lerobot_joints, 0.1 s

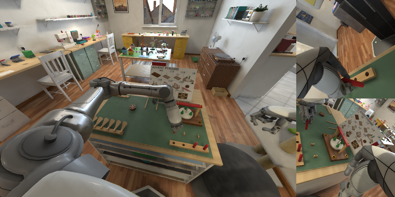R joints 75 84 -76 115 107 -44 -18, 603 -303 241, 0 0 -100, 52 85 0, 6, tips 17 35 123, 18 67 124, 7 47 80, -11 44 71. L joints 60 50 -61 117 108 -66 -84, 492 45 129, 18 -31 -94, 84 54 -2, 2, tips 16 -38 134, 18 -62 136, 7 -49 67, -11 -47 60. Torso joints 722. Base. Camera 130 38 648, 66 35 -66, 47 -88 0
{"right_j1.pos": 75.4, "right_j2.pos": 84.4, "right_j3.pos": -76.0, "right_j4.pos": 115.1, "right_j5.pos": 107.4, "right_j6.pos": -44.4, "right_j7.pos": -17.5, "right_grip.pos": 6, "right_thumb_x.pos": 17.0, "right_thumb_y.pos": 34.7, "right_thumb_z.pos": 122.7, "right_index_x.pos": 18.2, "right_index_y.pos": 67.3, "right_index_z.pos": 123.9, "right_middle_x.pos": 7.0, "right_middle_y.pos": 47.2, "right_middle_z.pos": 80.2, "right_ring_x.pos": -10.7, "right_ring_y.pos": 43.6, "right_ring_z.pos": 71.3, "left_j1.pos": 59.7, "left_j2.pos": 49.5, "left_j3.pos": -61.1, "left_j4.pos": 117.5, "left_j5.pos": 108.4, "left_j6.pos": -65.8, "left_j7.pos": -84.0, "left_grip.pos": 2, "left_thumb_x.pos": 16.5, "left_thumb_y.pos": -37.7, "left_thumb_z.pos": 133.8, "left_index_x.pos": 18.5, "left_index_y.pos": -62.3, "left_index_z.pos": 135.7, "left_middle_x.pos": 7.0, "left_middle_y.pos": -49.0, "left_middle_z.pos": 67.3, "left_ring_x.pos": -10.7, "left_ring_y.pos": -47.0, "left_ring_z.pos": 60.3, "t1.pos": 721.6, "forward.pos": 0.0, "left.pos": 0.0, "turn_left.pos": 0.0}

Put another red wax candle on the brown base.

{"right_j1.pos": 75.4, "right_j2.pos": 84.4, "right_j3.pos": -76.0, "right_j4.pos": 115.1, "right_j5.pos": 107.5, "right_j6.pos": -44.3, "right_j7.pos": -17.5, "right_grip.pos": 6, "right_thumb_x.pos": 17.3, "right_thumb_y.pos": 35.4, "right_thumb_z.pos": 122.7, "right_index_x.pos": 18.3, "right_index_y.pos": 66.4, "right_index_z.pos": 123.8, "right_middle_x.pos": 6.9, "right_middle_y.pos": 47.4, "right_middle_z.pos": 80.5, "right_ring_x.pos": -10.7, "right_ring_y.pos": 43.6, "right_ring_z.pos": 71.4, "left_j1.pos": 62.3, "left_j2.pos": 48.5, "left_j3.pos": -59.4, "left_j4.pos": 107.0, "left_j5.pos": 113.7, "left_j6.pos": -71.3, "left_j7.pos": -91.5, "left_grip.pos": 0, "left_thumb_x.pos": 17.4, "left_thumb_y.pos": -50.7, "left_thumb_z.pos": 129.3, "left_index_x.pos": 20.1, "left_index_y.pos": -48.3, "left_index_z.pos": 130.6, "left_middle_x.pos": 7.0, "left_middle_y.pos": -49.0, "left_middle_z.pos": 67.2, "left_ring_x.pos": -10.7, "left_ring_y.pos": -46.3, "left_ring_z.pos": 60.6, "t1.pos": 721.8, "forward.pos": 0.0, "left.pos": 0.0, "turn_left.pos": 0.0}
